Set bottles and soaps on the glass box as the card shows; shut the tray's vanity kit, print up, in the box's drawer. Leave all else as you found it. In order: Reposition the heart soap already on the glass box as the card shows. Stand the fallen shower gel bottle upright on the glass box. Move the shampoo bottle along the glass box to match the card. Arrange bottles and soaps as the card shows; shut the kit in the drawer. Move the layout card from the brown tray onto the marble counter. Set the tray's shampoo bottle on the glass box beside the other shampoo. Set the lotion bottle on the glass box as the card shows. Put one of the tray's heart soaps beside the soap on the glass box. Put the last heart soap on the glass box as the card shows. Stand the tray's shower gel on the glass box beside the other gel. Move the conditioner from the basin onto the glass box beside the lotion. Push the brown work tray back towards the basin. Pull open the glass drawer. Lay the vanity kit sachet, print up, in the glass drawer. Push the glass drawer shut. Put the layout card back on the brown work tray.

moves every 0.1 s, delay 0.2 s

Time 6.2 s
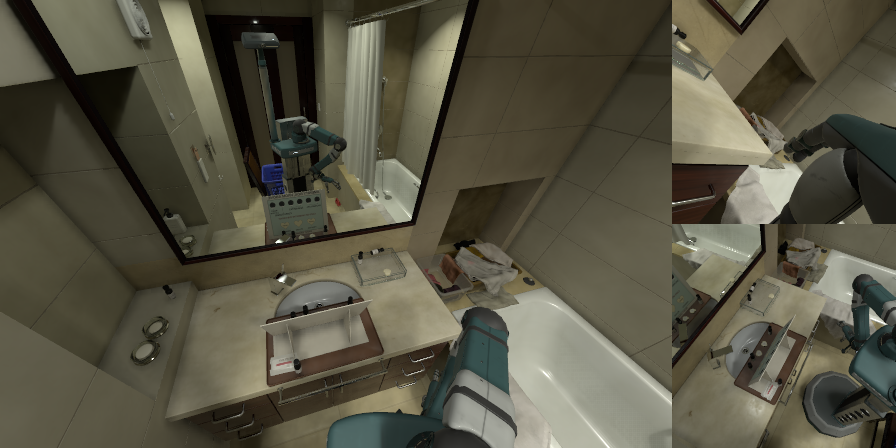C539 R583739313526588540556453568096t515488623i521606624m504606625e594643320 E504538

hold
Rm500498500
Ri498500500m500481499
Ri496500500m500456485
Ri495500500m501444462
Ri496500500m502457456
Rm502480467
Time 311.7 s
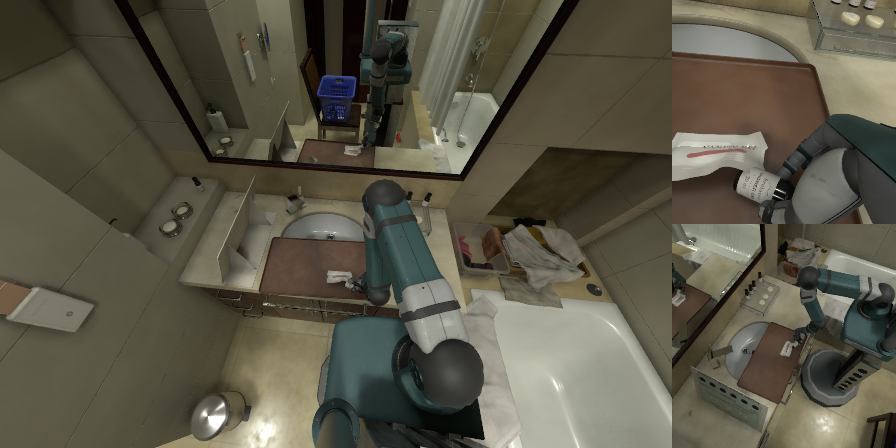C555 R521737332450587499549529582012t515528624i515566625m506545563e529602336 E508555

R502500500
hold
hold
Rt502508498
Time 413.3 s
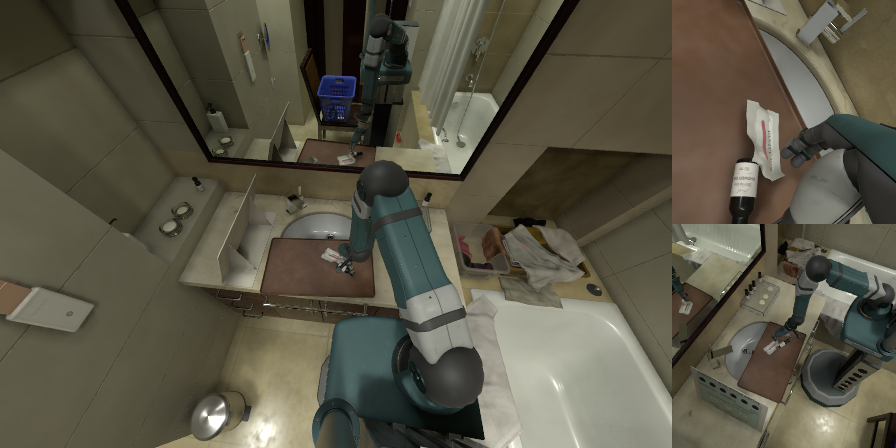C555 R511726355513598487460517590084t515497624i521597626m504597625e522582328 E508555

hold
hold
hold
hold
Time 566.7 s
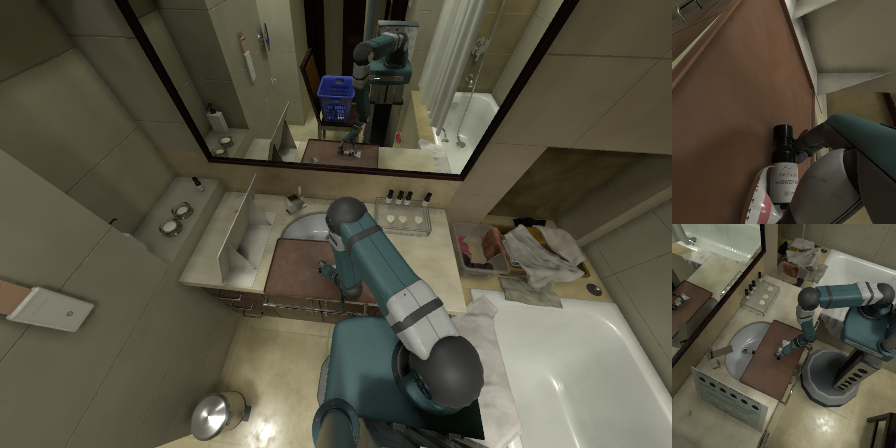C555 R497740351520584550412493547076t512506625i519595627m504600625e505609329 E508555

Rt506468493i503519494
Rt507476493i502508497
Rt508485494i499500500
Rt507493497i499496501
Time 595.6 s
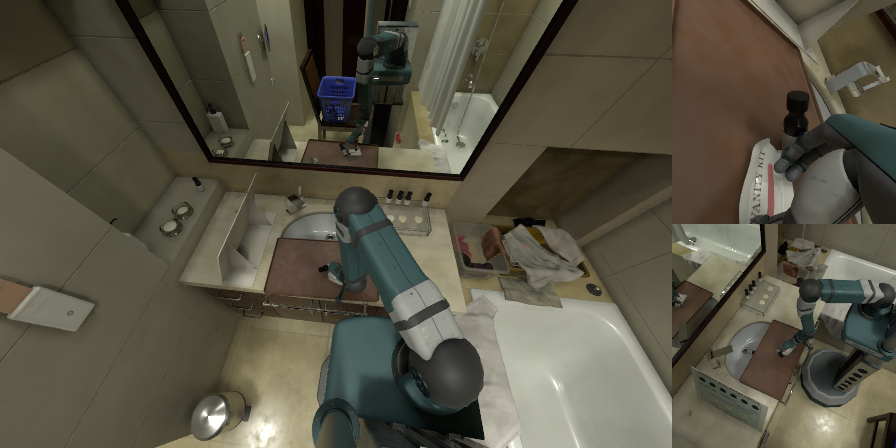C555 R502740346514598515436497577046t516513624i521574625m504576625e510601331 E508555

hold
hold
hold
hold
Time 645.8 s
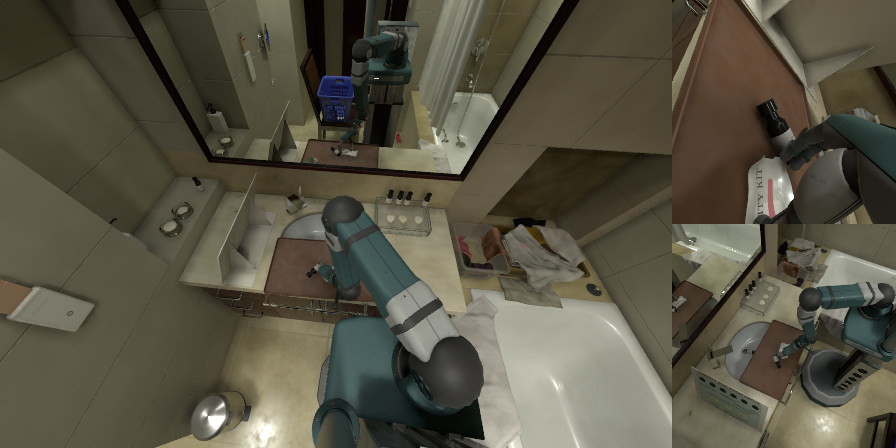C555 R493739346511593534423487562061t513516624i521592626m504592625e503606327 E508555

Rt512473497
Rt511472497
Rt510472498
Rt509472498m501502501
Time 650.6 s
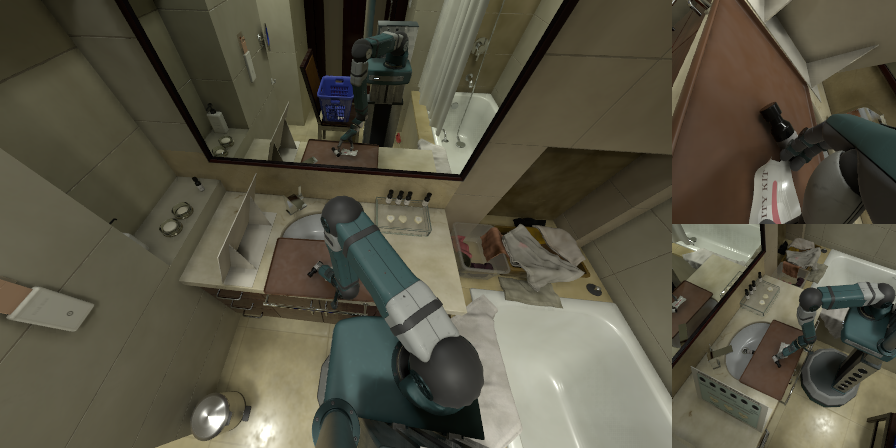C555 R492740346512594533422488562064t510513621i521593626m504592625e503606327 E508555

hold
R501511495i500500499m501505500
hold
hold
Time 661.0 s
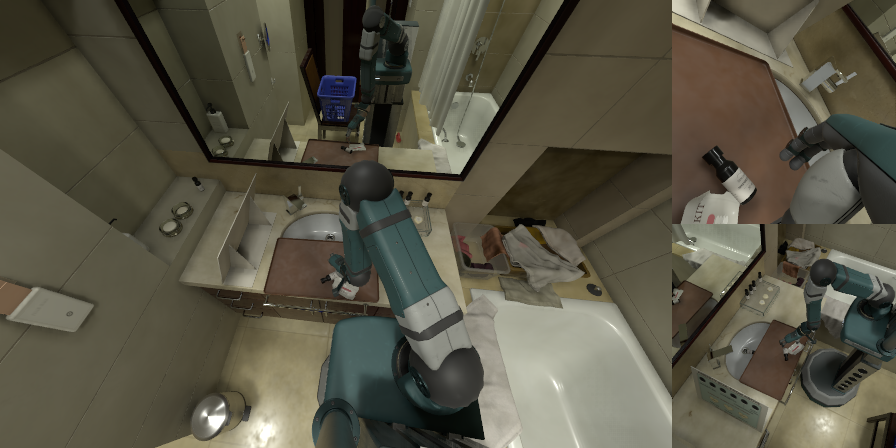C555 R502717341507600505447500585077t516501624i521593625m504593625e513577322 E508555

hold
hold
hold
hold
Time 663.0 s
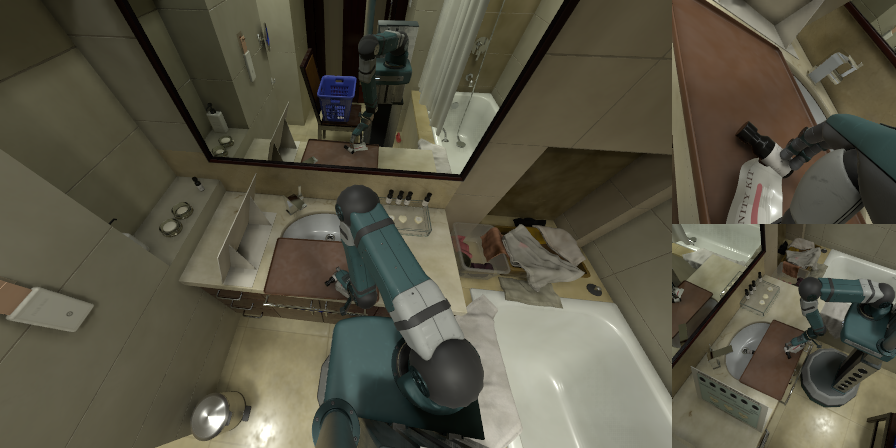C555 R507735333505599514447491584078t516501624i520596625m504593625e511602331 E508555

Ri501484503
Ri501480504
Ri501477504
Ri501474504
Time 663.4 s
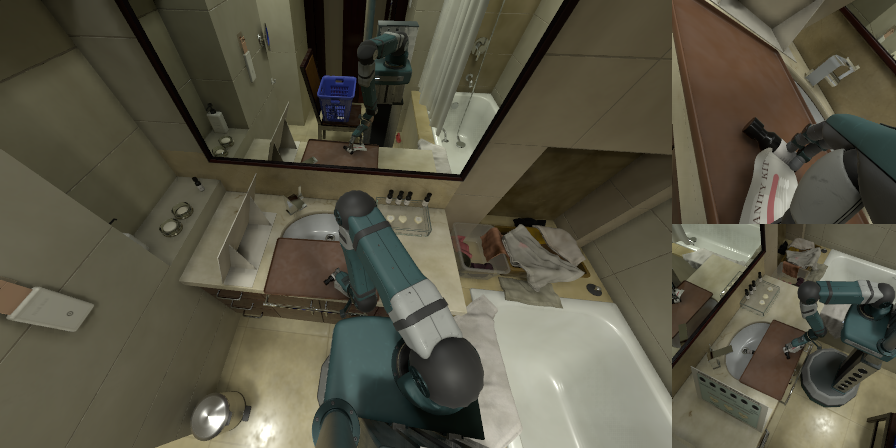C555 R507737334503599517447487584083t516501624i520607622m504592625e510605331 E508555

R504512499i502472504m499502500
R504515499i502470504
Ri502467504
Ri502465503
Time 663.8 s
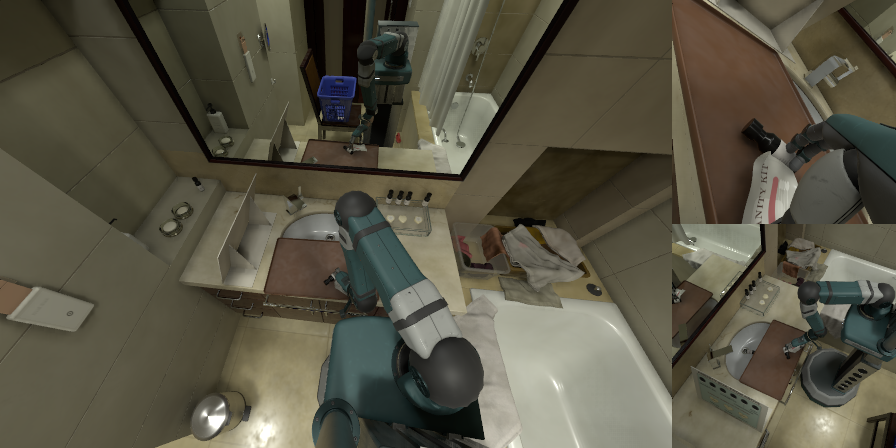C555 R506737334502598518448486584082t515501624i520605622m504591625e510607332 E508555

R505512499i502462503m500503500
Ri502461502m500504500
R505513498i502459501m500505500
Ri501458500
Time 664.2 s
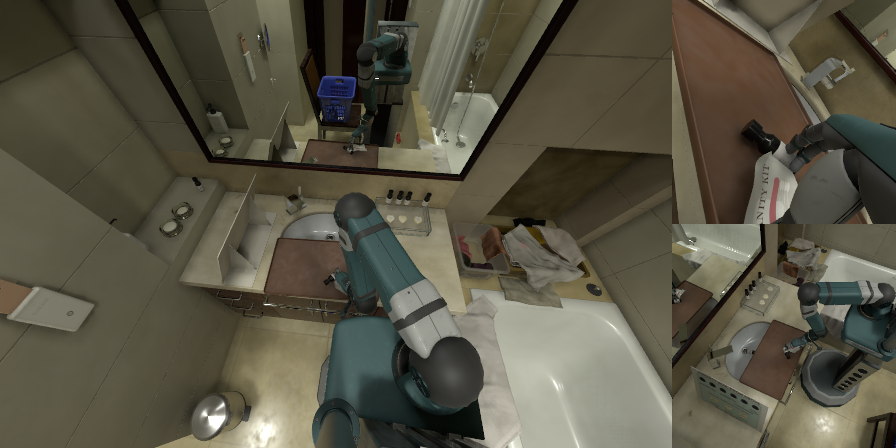C555 R506737334501598519448484584081t515501624i520603623m504590625e510607331 E508555

Ri501457500m500506500
hold
Ri501457499m500507500
R505513497t500496500i501461501m501513500
R505509497t500493500i501463502m501517499
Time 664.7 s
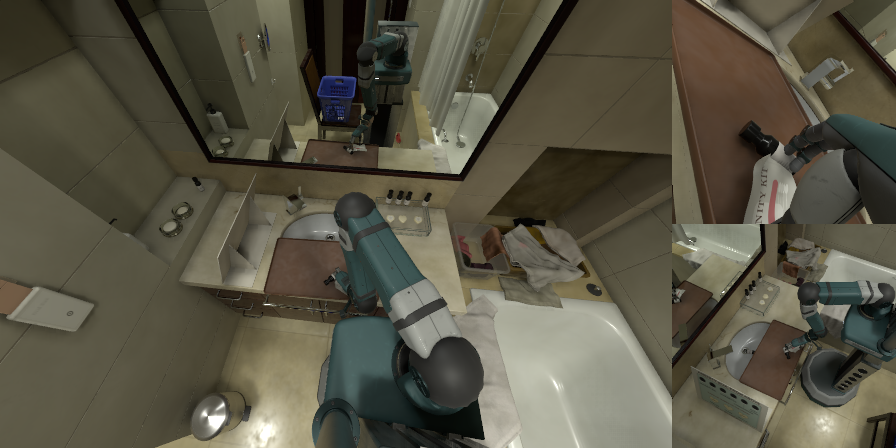C555 R506737334501598519448484584080t515501624i521602624m504590625e510607331 E508555

R505503497i501464503m501518499
R505497497t500497500i502466503m501519499
R504492497m500511499
R502487500i502487499m500496500
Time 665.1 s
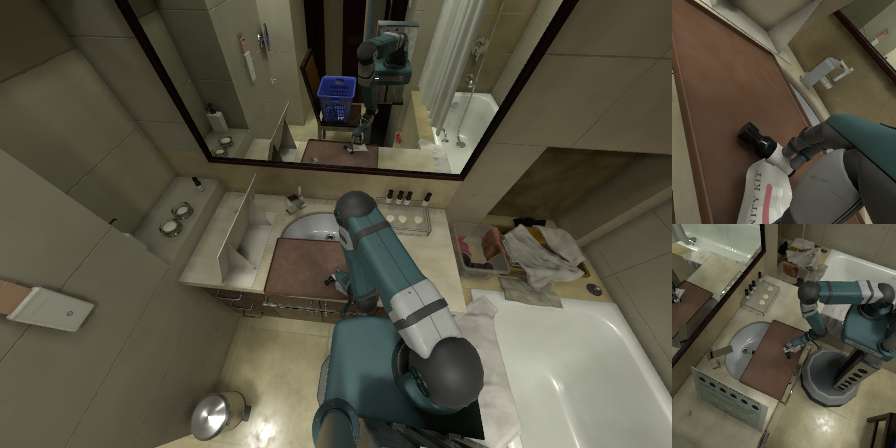C555 R507735334502598518448485584087t515494624i521590627m505603625e511603331 E508555

R501479501i499521499m499491501
R501480500i499529499
R501484500i498527498
R500491500
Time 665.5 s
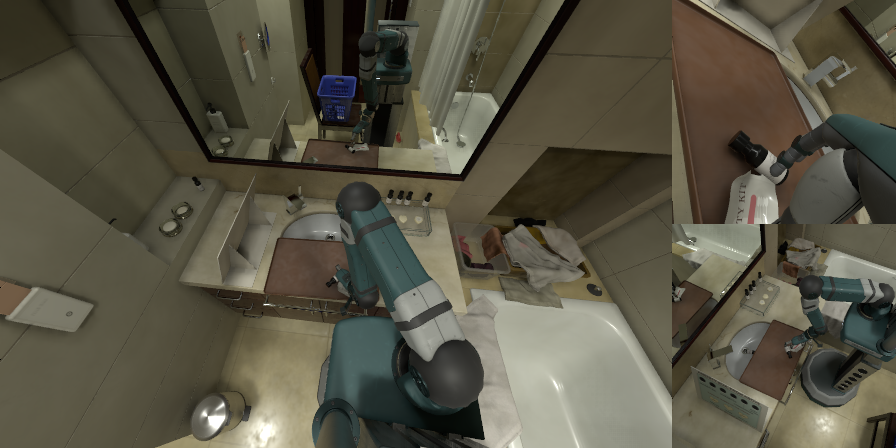C555 R508728333505599513447491584081t515494624i523579628m504602625e512593329 E508555

Rm500499500
hold
hold
hold
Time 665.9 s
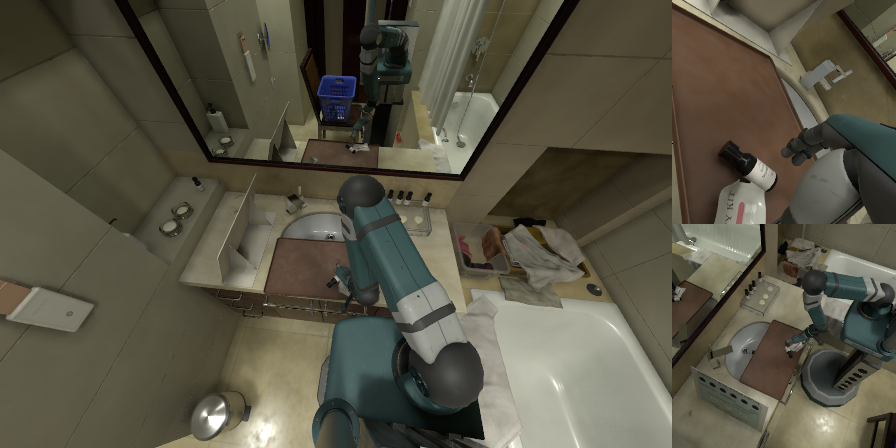C555 R508725333505599513447492584090t515494624i521599625m504600625e512591328 E508555

hold
hold
hold
hold
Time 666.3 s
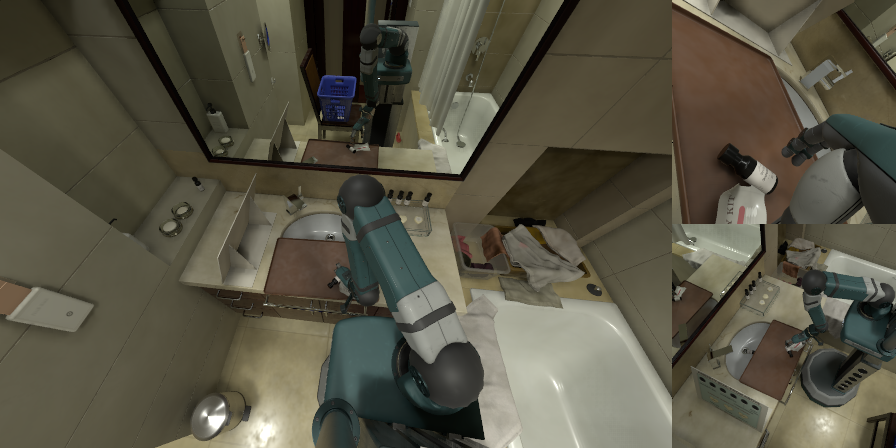C555 R508725333505599513447492584089t515494624i521599625m504599625e512591328 E508555

hold
hold
hold
hold
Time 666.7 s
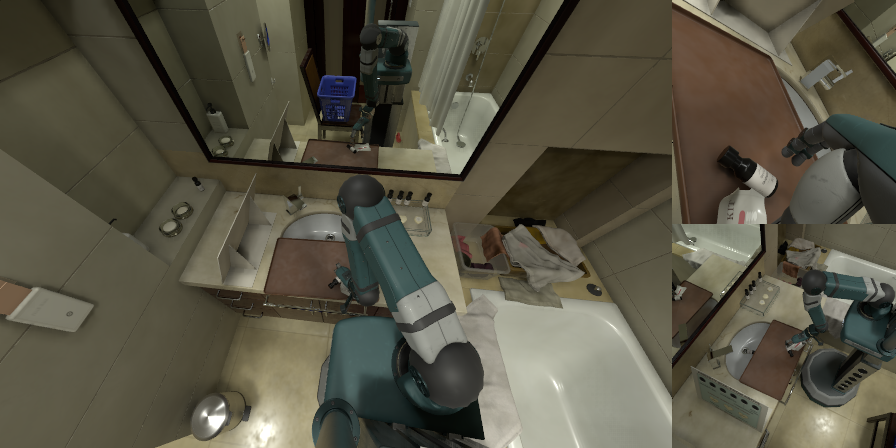C555 R508725333505599513447492584089t515494624i521599625m504599625e512591328 E508555

hold
hold
hold
hold
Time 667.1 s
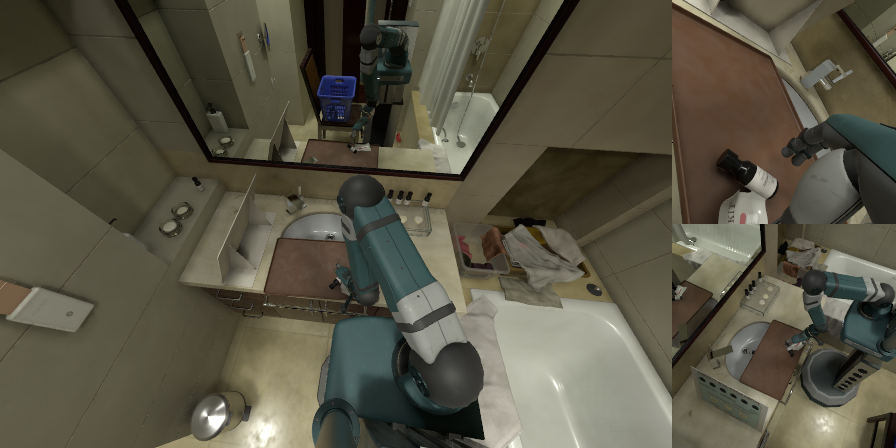C555 R508725333505599513447492584089t515494624i521599625m504599625e512591328 E508555

hold
hold
hold
hold
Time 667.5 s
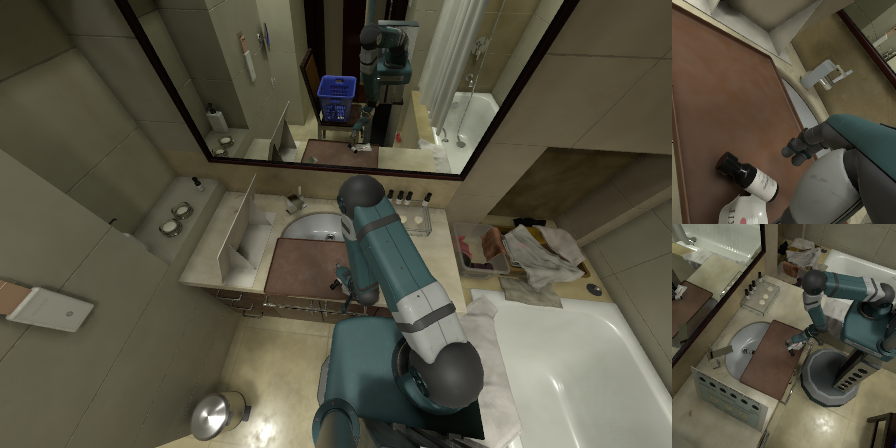C555 R508725333505599513447492584089t515494624i521599625m504599625e512591328 E508555

hold
hold
hold
hold
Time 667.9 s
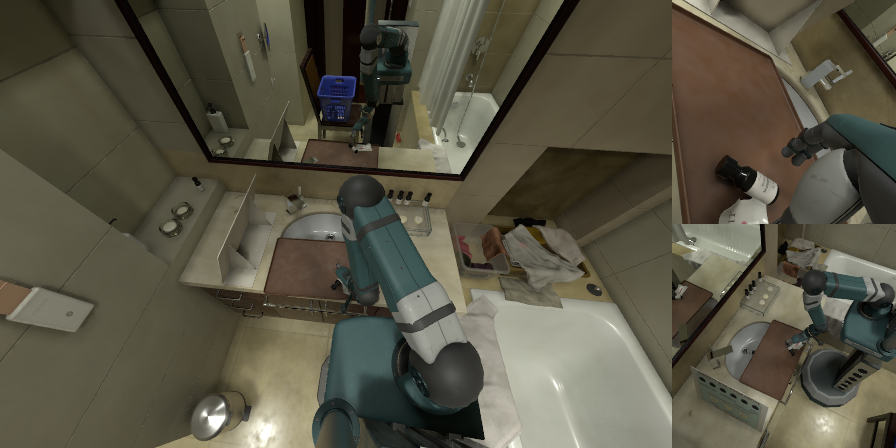C555 R508725333505599513447492584089t515494624i521599625m504599625e512591328 E508555

hold
hold
hold
hold
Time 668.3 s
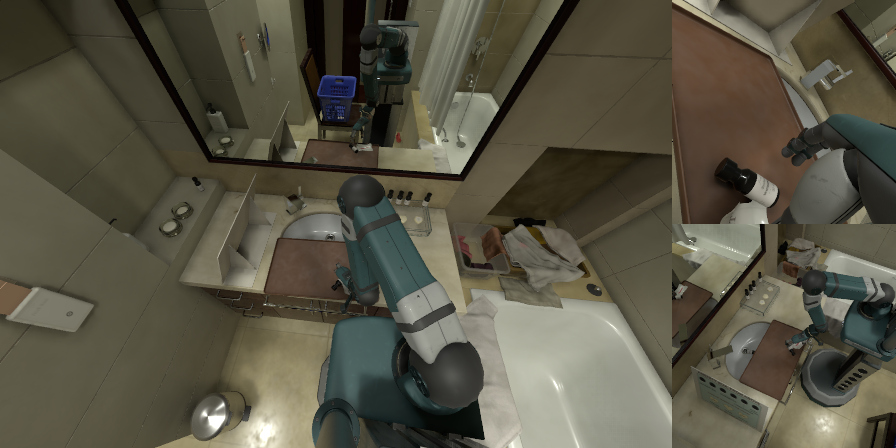C555 R508725333505599513447492584089t515494624i521599625m504599625e512591328 E508555

hold
hold
hold
hold
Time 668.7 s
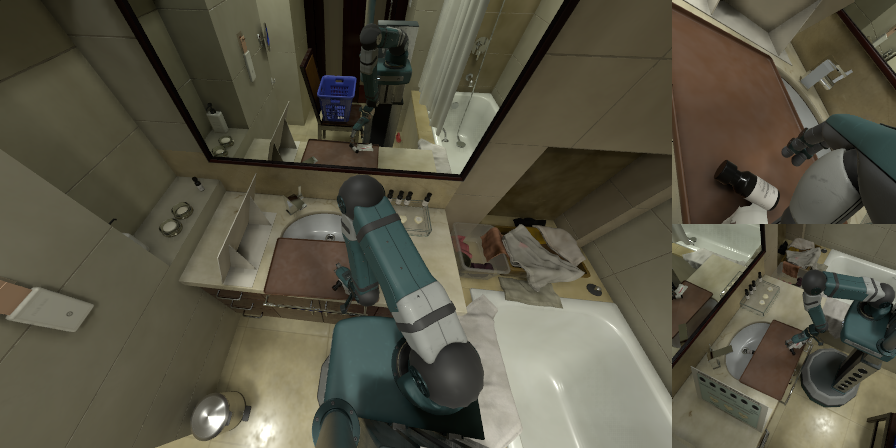C555 R508725333505599513447492584089t515494624i521599625m504599625e512591328 E508555

hold
hold
hold
hold
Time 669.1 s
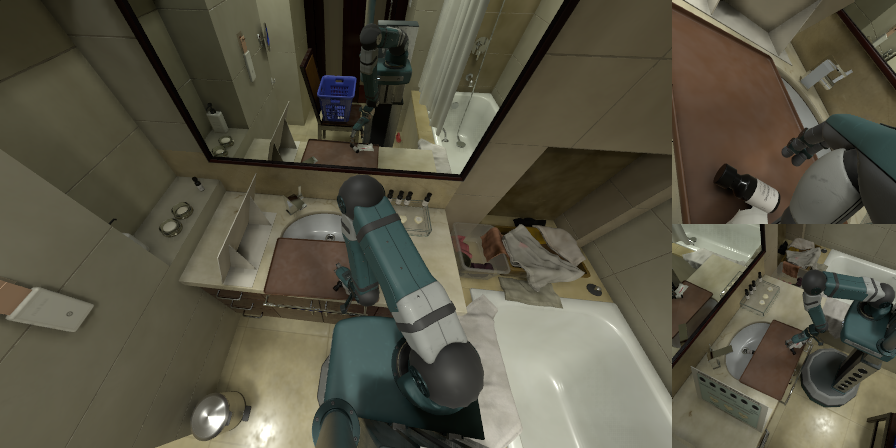C555 R508725333505599513447492584089t515494624i521599625m504599625e512591328 E508555

hold
hold
hold
hold
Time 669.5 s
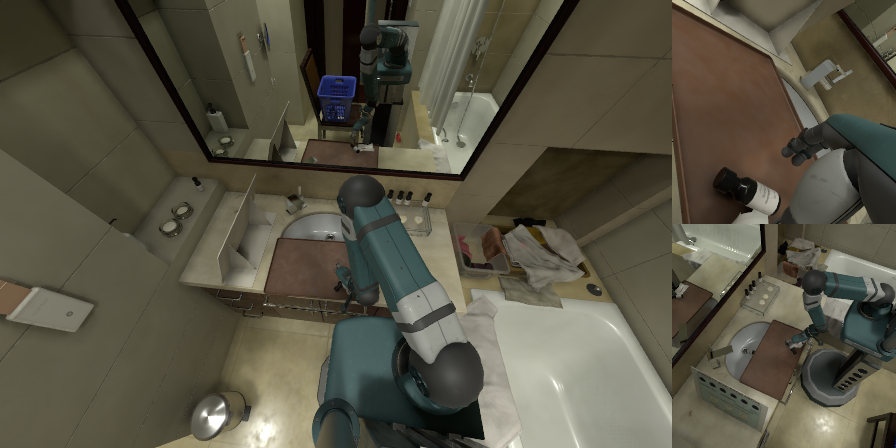C555 R508725333505599513447492584089t515494624i521599625m504599625e512591328 E508555

hold
hold
hold
hold
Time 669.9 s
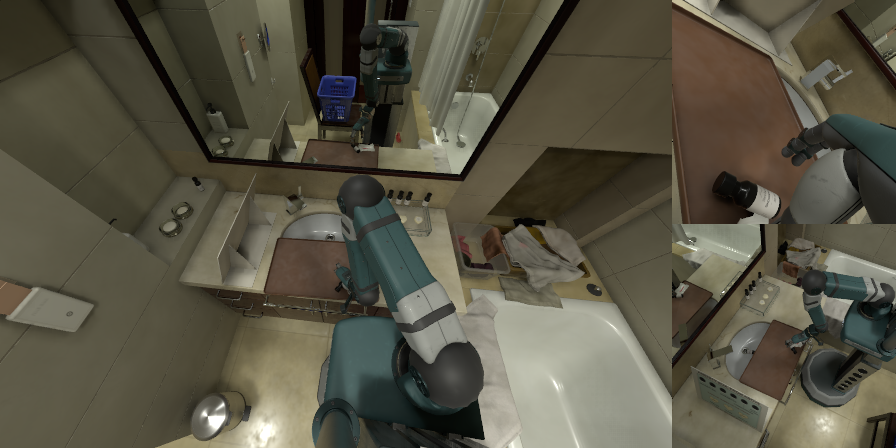C555 R508725333505599513447492584089t515494624i521599625m504599625e512591328 E508555

hold
hold
hold
hold
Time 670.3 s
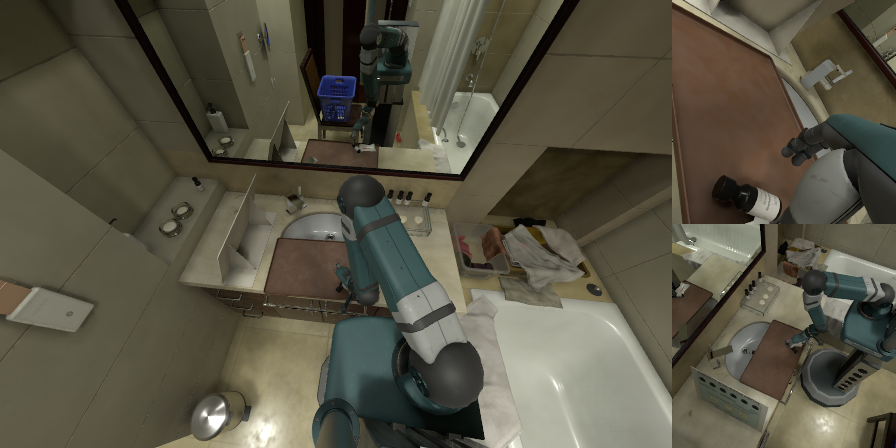C555 R508725333505599513447492584089t515494624i521599625m504599625e512591328 E508555

hold
hold
hold
hold
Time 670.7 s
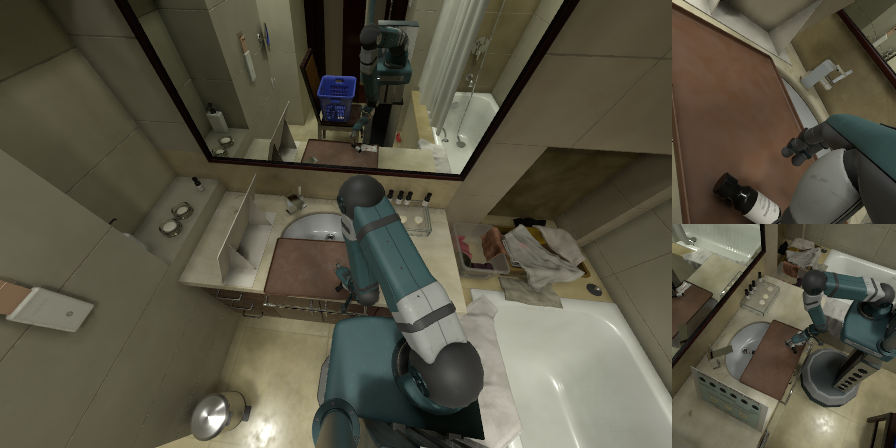C555 R508725333505599513447492584089t515494624i521599625m504599625e512591328 E508555

hold
hold
hold
hold
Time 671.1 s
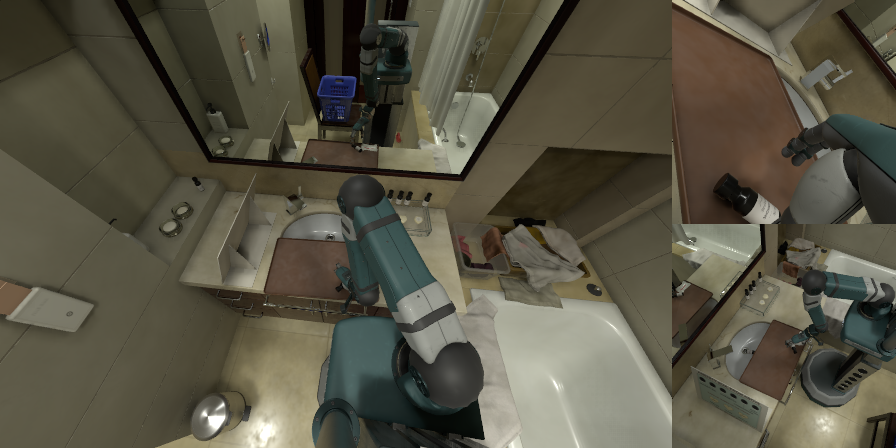C555 R508725333505599513447492584089t515494624i521599625m504599625e512591328 E508555

hold
hold
hold
hold
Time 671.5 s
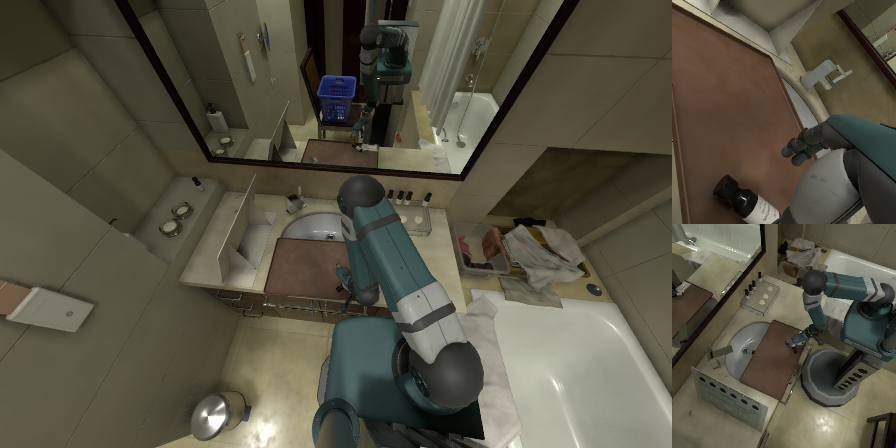C555 R508725333505599513447492584089t515494624i521599625m504599625e512591328 E508555

hold
hold
hold
hold
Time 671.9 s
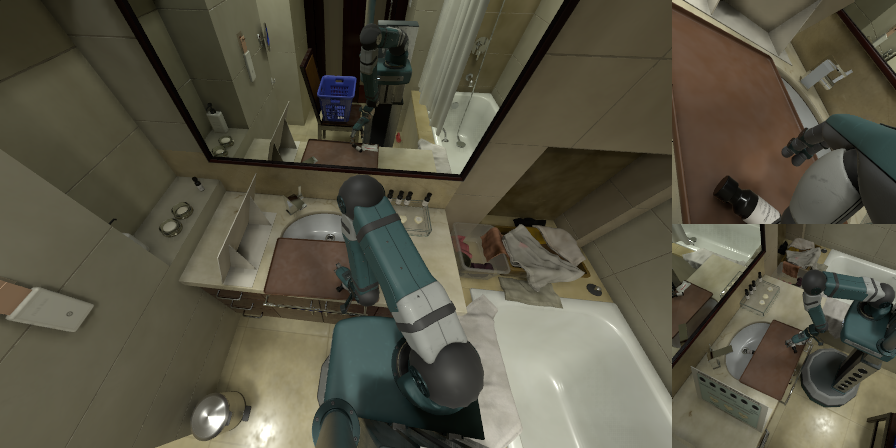C555 R508725333505599513447492584089t515494624i521599625m504599625e512591328 E508555

hold
hold
hold
hold
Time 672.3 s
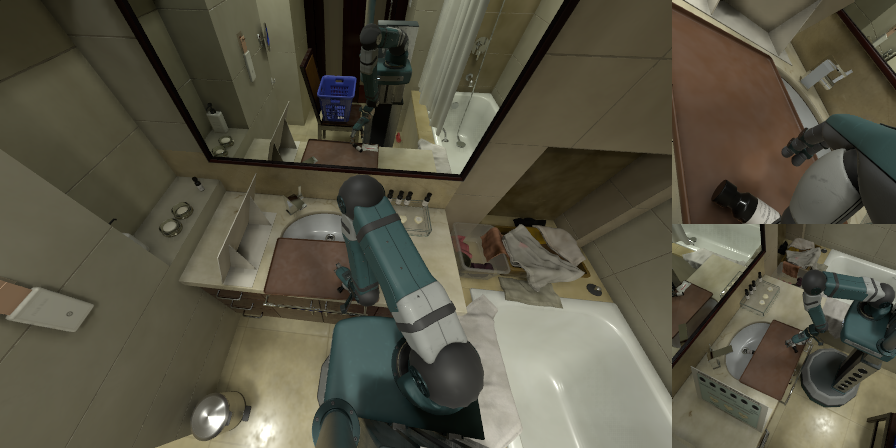C555 R508725333505599513447492584089t515494624i521599625m504599625e512591328 E508555

hold
hold
hold
hold
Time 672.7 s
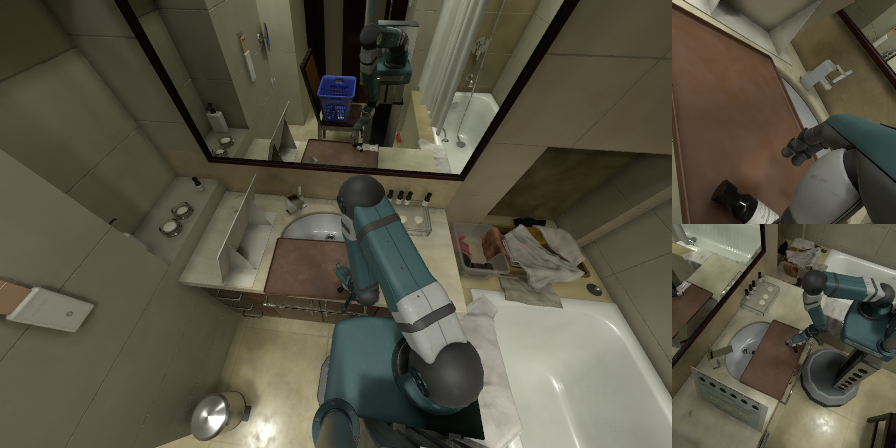C555 R508725333505599513447492584089t515494624i521599625m504599625e512591328 E508555

hold
hold
hold
hold
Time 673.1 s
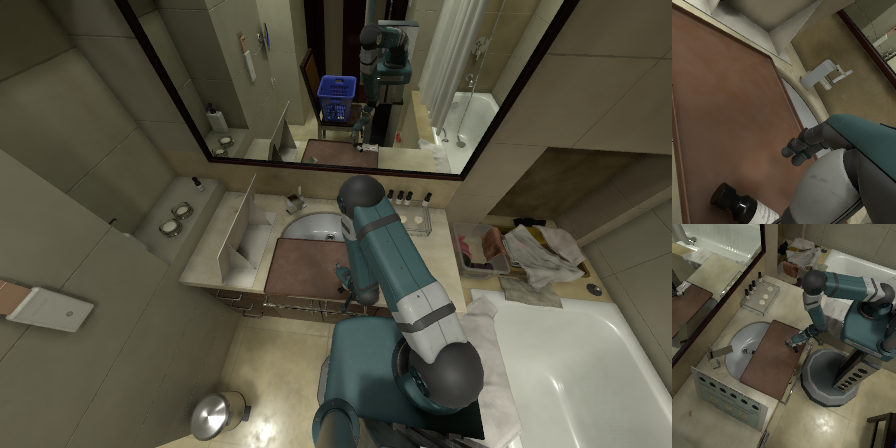C555 R508725333505599513447492584089t515494624i521599625m504599625e512591328 E508555

hold
hold
R506501498502499498500t500508500i500493500m500493500
R512504496504497496500t500513500i500488500m500488500
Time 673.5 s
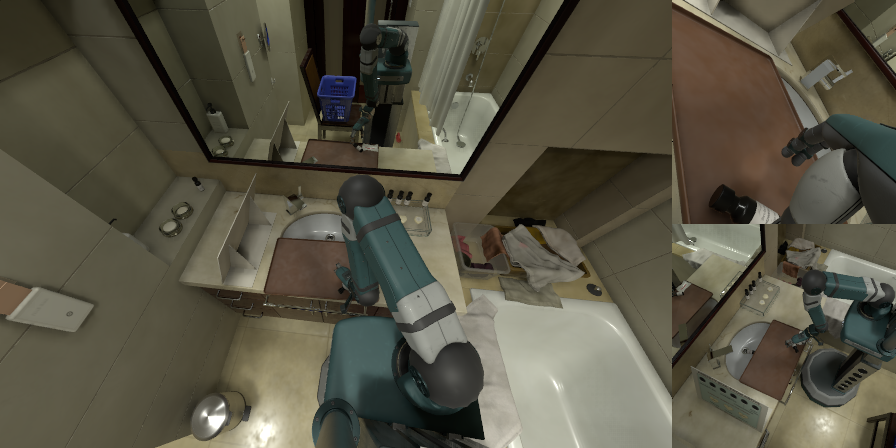C555 R508725333505599513447492584089t515494624i521599625m504599625e512591328 E508555

R517507495505495494500t500512500i500489500m500488500
R521508494506494492500t500512500i500489500m500488500
R523509493507494491500t500512500i500488500m500488500
R522509492507495492500t500512500i500489500m500488500
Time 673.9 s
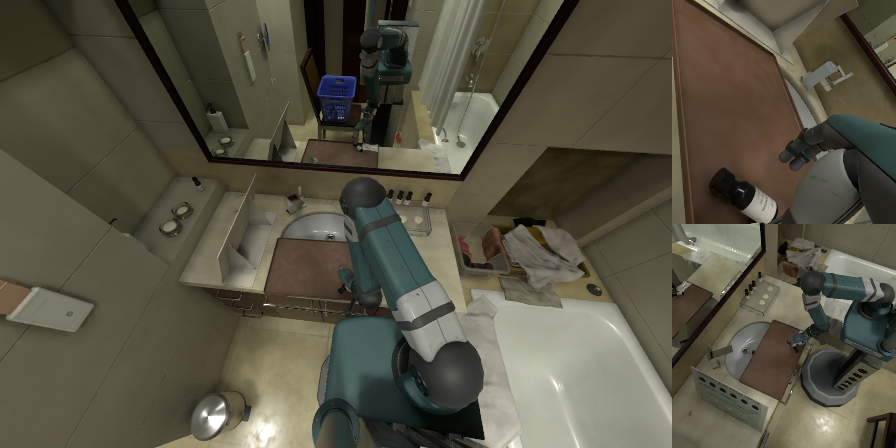C555 R513727331511598519442491581066t516506624i521588625m504588625e516597331 E508555

R519508494506496493500t500510500i500488500m500488500
R515505496504497494500t500509500i500488500m500488500
R508503498t500509500i500494500m500495500
R503501499t500503500i500495500m500495500
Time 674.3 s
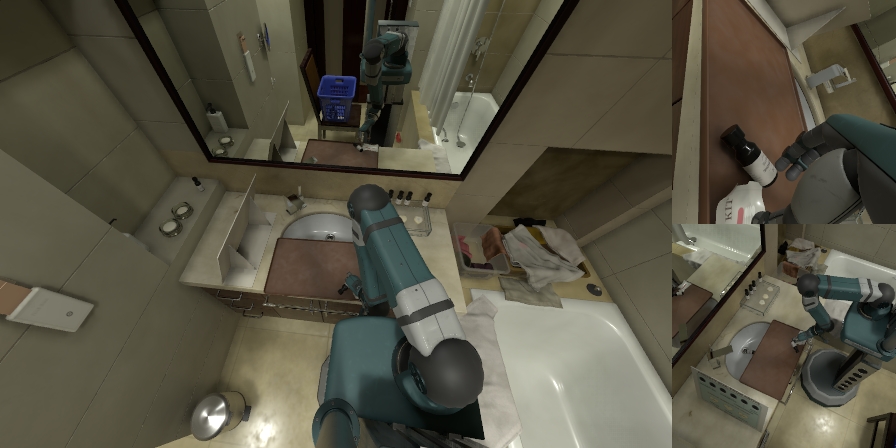C555 R523731329521593529435491576036t515520624i521572626m504572625e520605334 E508555

Rt500503500
Rt500502499i500496499
Rt500511498i500492498m500496499
Rt500503499i500497499m500499499
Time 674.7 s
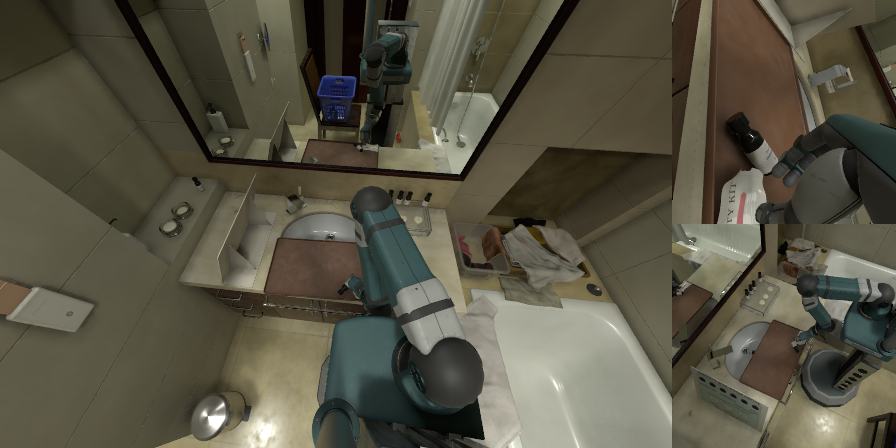C555 R523731328522593530435491575027t515525625i521567626m504567625e521606335 E508555

Rt500508498i500495499m500497499
Rt500496501i500504501m500501501
hold
Rm500502501
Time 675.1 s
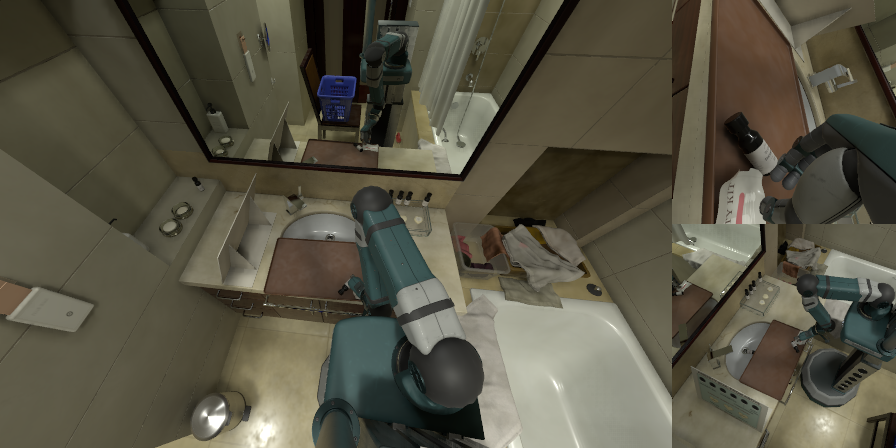C555 R523731329522593530435491575015t516532623i521561624m504565625e521606335 E508555

hold
hold
hold
hold
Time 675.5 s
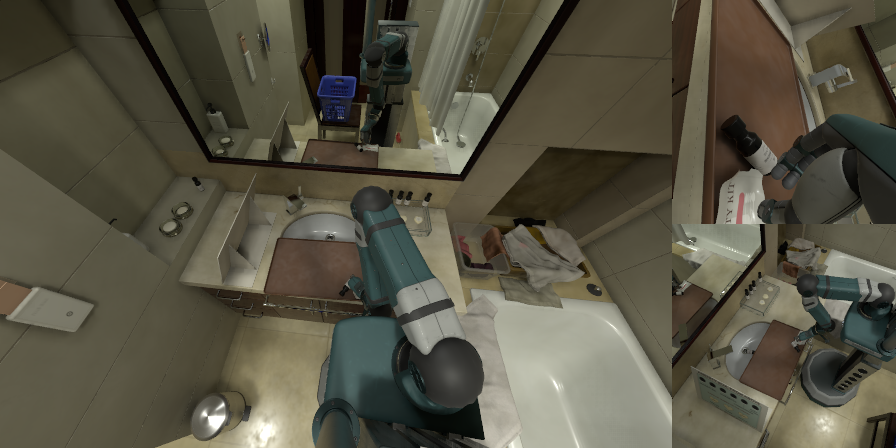C555 R523731329522593530435491575023t515528624i521566625m504566626e521605335 E508555

hold
hold
hold
hold
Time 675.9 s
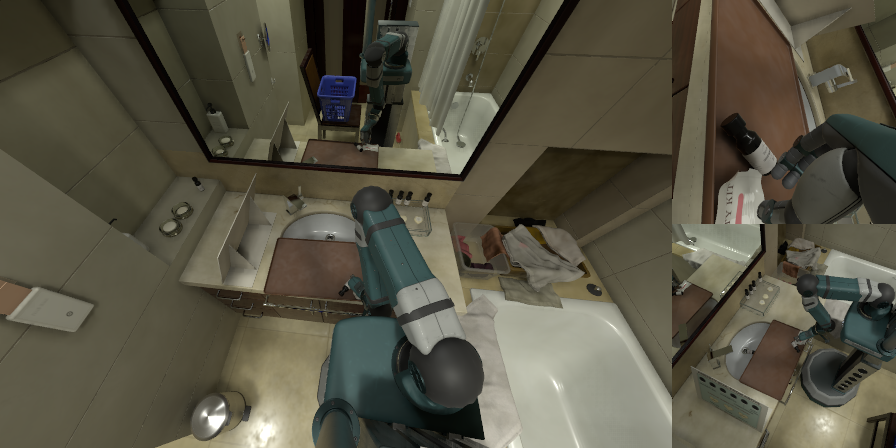C555 R523731329522593530435491575023t515527624i521566625m504566626e521605335 E508555

hold
hold
R500506499
R500512498
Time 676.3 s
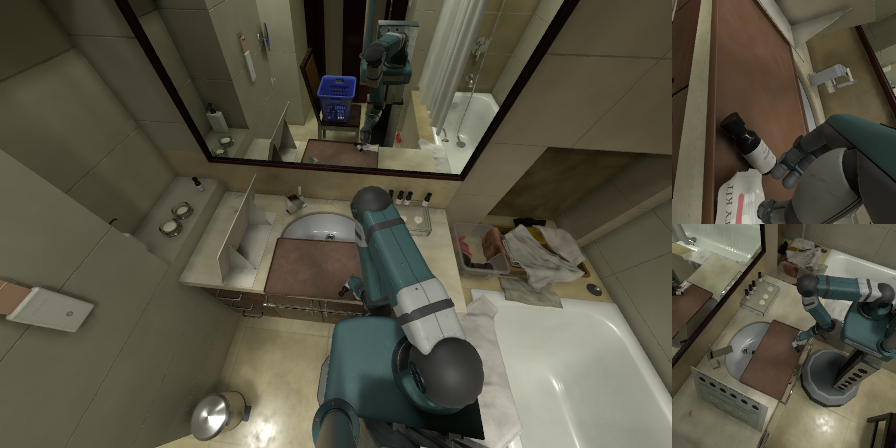C555 R523731329522593530435491575023t515527624i521566625m504566626e521605335 E508555

R500516498
R500517498
R500516499
R500513500
